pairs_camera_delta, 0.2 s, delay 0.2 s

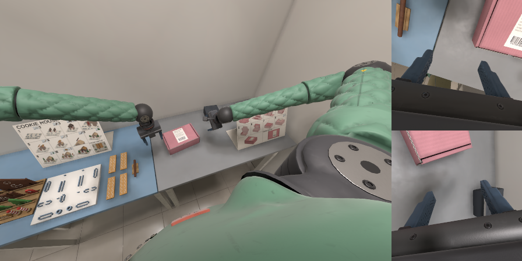R 79 -47 876, -38 16 91, -31 -95 4, 77. L -239 55 751, 0 64 77, 88 -37 31, 77. Base. Head -29 50. Camera 828, 0 -63 -77

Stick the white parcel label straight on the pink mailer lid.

R: position x=+1 y=+0 z=+0 rotation rx=+0.1 ry=+0.1 rz=+0.0 | L: position x=+1 y=+1 z=-2
